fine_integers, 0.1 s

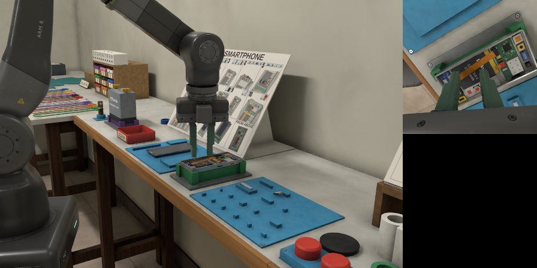R 463 57 60, 0 4 -100, 100 -2 0, 25. Camera 340 -779 333, 14 95 -27, 99 -14 0
46255,5673,5955,-22287,-21764,-432,2489

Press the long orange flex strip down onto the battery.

45732,5394,5899,-25758,-16930,-1416,1257
